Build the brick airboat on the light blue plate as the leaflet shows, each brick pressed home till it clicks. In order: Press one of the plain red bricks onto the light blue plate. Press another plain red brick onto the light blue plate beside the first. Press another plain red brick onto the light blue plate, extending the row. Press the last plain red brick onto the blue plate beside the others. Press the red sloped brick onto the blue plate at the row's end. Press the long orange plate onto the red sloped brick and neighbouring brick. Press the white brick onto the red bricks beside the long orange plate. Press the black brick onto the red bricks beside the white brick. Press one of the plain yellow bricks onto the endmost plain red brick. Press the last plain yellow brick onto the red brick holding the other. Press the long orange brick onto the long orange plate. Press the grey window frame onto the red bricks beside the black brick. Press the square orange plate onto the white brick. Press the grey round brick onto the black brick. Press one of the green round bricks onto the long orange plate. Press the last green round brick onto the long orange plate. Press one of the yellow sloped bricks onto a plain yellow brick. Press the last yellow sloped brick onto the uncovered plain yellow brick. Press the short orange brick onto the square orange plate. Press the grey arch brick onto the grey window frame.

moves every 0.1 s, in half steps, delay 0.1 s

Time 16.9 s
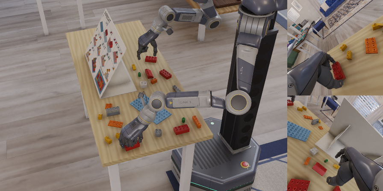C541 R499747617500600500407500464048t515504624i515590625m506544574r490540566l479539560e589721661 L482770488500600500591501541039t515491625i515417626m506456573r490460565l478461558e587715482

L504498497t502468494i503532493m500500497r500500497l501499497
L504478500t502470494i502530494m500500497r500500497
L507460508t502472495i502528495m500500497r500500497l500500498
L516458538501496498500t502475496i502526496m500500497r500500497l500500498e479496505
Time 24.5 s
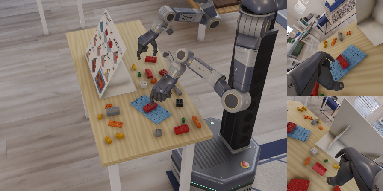C541 R500747617500600500407500464048t515504624i515590625m506544574r490540566l479539560e589720661 L517760544500600500588500548051t515498624i515408625m506456574r490460566l478461560e594721488

L549502420500532500500
L554502409500518500500
L555502405
L554504409
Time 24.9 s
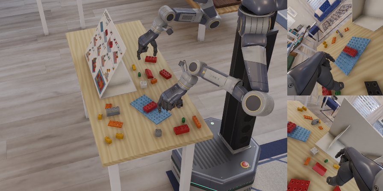C541 R500747617500600500407500464048t515504624i515590625m506544574r490540566l479539560e589721661 L528760526500600500595500530051t515498624i515408625m506456574r490460566l478461560e610703469

L549506420
L536510438
L524514456
L513512477
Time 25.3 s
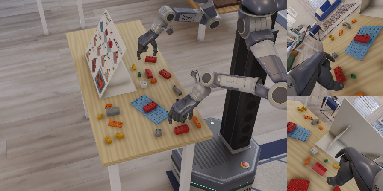C541 R500747617500600500407500464048t515504624i515590625m506544574r490540566l479539560e589721661 L537761511500600500595500530051t515498624i515408625m506456574r490460566l478461560e623691464

hold
hold
hold
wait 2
L500504500
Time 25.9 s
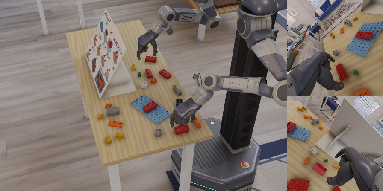C541 R500747617500600500407500464048t515504624i515590625m506544574r490540566l479539560e589721661 L538762510500600500595500530051t515498624i515408625m506456574r490460566l478461560e623691464

hold
hold
L500518496
L497534496
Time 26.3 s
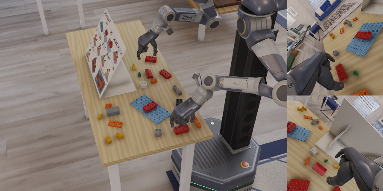C541 R500747617500600500407500464048t515504624i515590625m506544574r490540566l479539560e589721661 L537763510500600500595500530051t515498624i515408625m506456574r490460566l478461560e623692464

L499540497
L501534498
L502520496
hold
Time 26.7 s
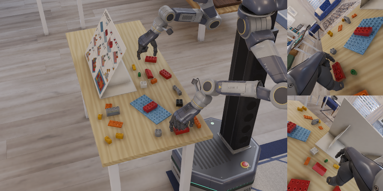C541 R499747617500600500407500464048t515504624i515590625m506544574r490540566l479539560e589721661 L537770510500600500595500530051t515498624i515408625m506456574r490460566l478461560e623695466

L501504498
hold
Lt500495500i500506500
Lt500492500i500507500
Lt500490501i500509501m500500499r500500499l501500499
Lt500497500i499504500m500500501r499500500l501500500
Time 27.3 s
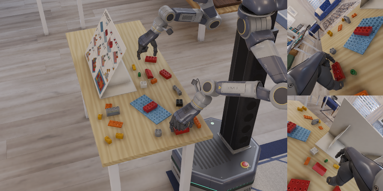C541 R500747617500600500407500464048t515504624i515590625m506544574r490540566l479539560e589721661 L537770510500600500595500530043t515493624i515414625m506456574r490460566l478461560e622695466

Li500501500
Lt501488499i501513499m500500499r500500499l500499499
Lt501475497i502525497m500500497r500500497l500500497
Lt502467494i503531494
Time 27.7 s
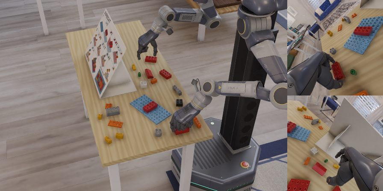C541 R500747617500600500407500464048t515504624i515590625m506544574r490540566l479539560e589721661 L537770510500600500595500530039t515491624i515417625m506456574r490460565l479461559e622695466

L502500496t502470495i503528495m500500497r500500497l501500497
L501480498t502471495m500500497r500500497e470510497
L496460503t502474496i502526496m500500497l501499498
L477454521t502477497i501523497m500500497r500500497l500499498
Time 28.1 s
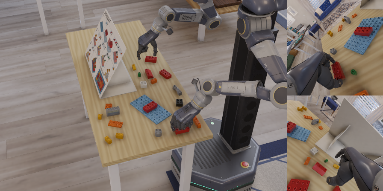C541 R500747617500600500407500464048t515504624i515590625m506544574r490540566l479539560e589721660 L537766510500600500595500530038t514489624i516417625m506456570r490460561l479461556e622693464

L457460545t502479497i501521497m500500497l500500498
L441478561t502480498i501520498m500500497r500499497l500500498
L432494570t502481498i501519498m500500497l500499498e375590557
L429502575t501482498i501518498m500500497e372586571
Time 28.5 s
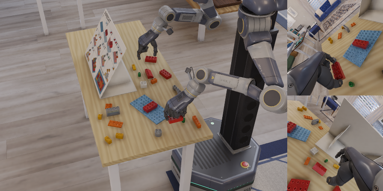C541 R500747617500600500407500464048t515504624i515590625m506544574r490540566l479539560e588721660 L526759521500600500595500530038t515490624i515417625m506456566r490460558l479460553e606704469

L429502575499498502500r500499499l500499499e376578585
L432502570499486502500m500499498l500499499e382574602
L437502566501474503500e397574626
L448506558500464500500r499499499e403556627
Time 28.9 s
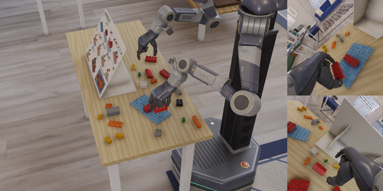C541 R499747617500600500407500464048t515504624i515590625m506544574r490540566l479539560e589721661 L510759538500600500593500537039t515490624i515417625m506456563r490459557l478459551e587719487

L456508551500458500500e392522610
L459506546501460503500
L464510537501470503500
L475510525501482503500
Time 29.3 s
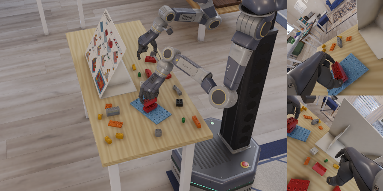C541 R499747617500600500407500464048t515504624i515590625m506544574r490540566l479539560e589721661 L500760549501600500578499562039t515490624i515417625m506455563r490458556l478458551e572722503

hold
L501502498
hold
hold
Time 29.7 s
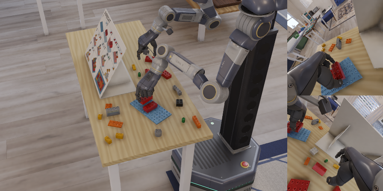C541 R500747617500600500407500464048t515504624i515590625m506544574r490540566l479539560e589721661 L497761552500600500575500566039t515490624i515417625m506455563r490458556l478458551e570721505

hold
hold
L505504491
hold
hold
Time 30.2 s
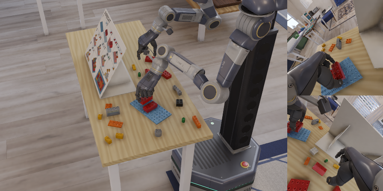C541 R499747617500600500407500464048t515504624i515590625m506544574r490540566l479539560e589721661 L497761552500600500575500566039t515490624i515417625m506455563r490458556l478458551e570722505

hold
L505514496497500501500
L504526497497502501500
L505530496
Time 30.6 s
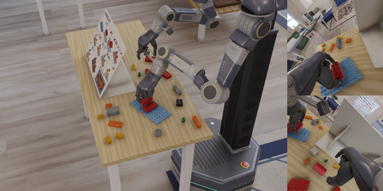C541 R499747617500600500407500464048t515504624i515590625m506544574r490540566l479539560e589721661 L497763552500600499575501566039t515490624i515417625m506455563r490458556l478458551e570722505

L506526494t499482498i502519498r500499499
L504520493
L504512493
L507508492
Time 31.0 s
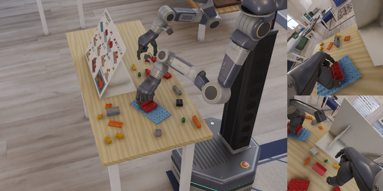C541 R499747617500600500407500464048t515504624i515590625m506544574r490540566l479539560e589721661 L497767552500600499576501565039t514490624i515417625m506455563r490457556l478458551e572723506

hold
L507506492
L506508494t502481498
L503510495
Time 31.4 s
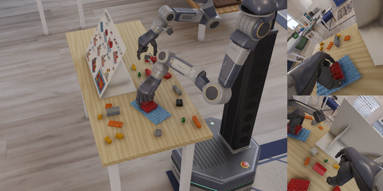C541 R500747617500600500407500464048t515504624i515590625m506544574r490540566l479539560e589721661 L498767552500600499576501565039t514490624i515417625m506455563r490457556l478458551e572723506

L503510495
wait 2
L505508496t501490500i501510500
L505506496t500499500i500500501
L505504496t500501500i500499500
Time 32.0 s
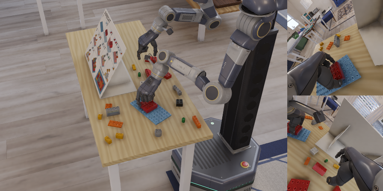C541 R500747617500600500407500464048t515504624i515590625m506544574r490540566l479539560e588721660 L498768552499600499576501565040t513490624i515416626m506455563r490457556l478458551e572723506

Lt500503500i500498500
L505502496t500504500i500497500
L506498494t501505500i500496500m500501503r500501502l500501501
L506484494t501503500m500501507r500502506l500500503
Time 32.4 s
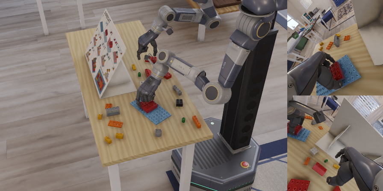C541 R499747617500600500407500464048t515504624i515590625m506544574r490540566l479539560e589721661 L498767552500600499576501565046t513495624i515412626m506455563r490458556l478458551e572723506

L508474498t501501500m500502507r500502506l500501503e457480513
L522482510t501500500m500500506r500503504l501502506
L537496520m500500505r500500504l501501503
L540506522501500498500l500500503
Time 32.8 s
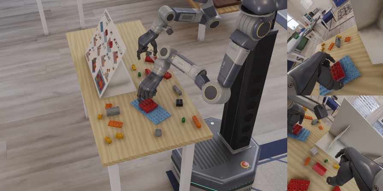C541 R499747617500600500407500464048t515504624i515590625m506544574r490540566l479539560e589720661 L502763555500600499576501565047t515496624i515411626m506457572r490461563l478460557e572723506

L534508517r500499503l500500502
L521512507m500500501l501501502
L511516497l501500501
L506526494i500501500l501500501
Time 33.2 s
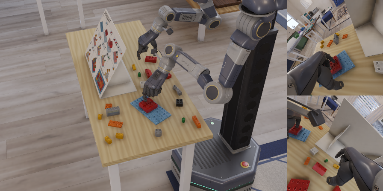C541 R500747617500600500407500464048t515504624i515590625m506544574r490540566l479539560e589720661 L506765558500600500576500565047t515496624i515411626m506457574r490460566l479461559e574724508

L504530493
L508536493
L508540493i501500500
L507538492
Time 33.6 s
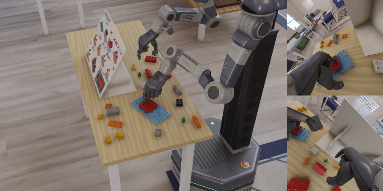C541 R500747617499600500407499464048t515504624i515590625m506544574r490540566l479539560e589720661 L506766559496600498575504565047t515496624i514411625m506457574r490460566l479461560e575725508

hold
L507526492i502501501e463488514
L507514492i503501501
L505506491i503503501
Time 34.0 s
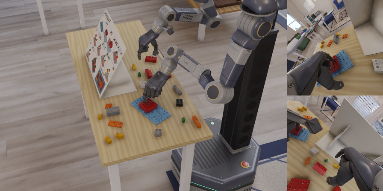C541 R500747617500600500407500464048t515504624i515590625m506544574r490540566l479539560e589721661 L506766559497600498575504566048t515496624i514409625m506457574r490460566l479461560e574724508

L505498491
L504492493i502503501
L504488493
L506492494i499500500
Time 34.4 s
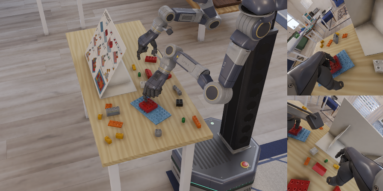C541 R499747617500600500407500464048t515504624i515590625m506544574r490540566l479539560e588721660 L506764559500600500575500566046t515496624i517412626m506457574r490460566l479461560e574724508

hold
hold
Li499499500
R502506492501496498500t500497500i500502500 L503502490
R489516478500480500500i500503500 L496490475502500501500
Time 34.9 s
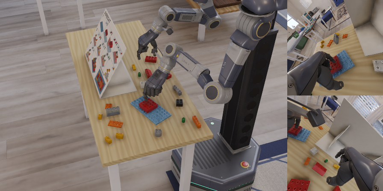C541 R499747617500600500407500464048t515504624i515590625m506544574r490540566l479539560e588721660 L506764558500600500576500566047t515496624i515411625m506457574r490460566l479461560e574724507

R475526466500464500500 L487478452504502500500
R471532461500452500500 L476478423509504500500
R478534461500446500500 L467484402512506502500e505486462
R497534464502442501500 L464488391517508502500e510486457
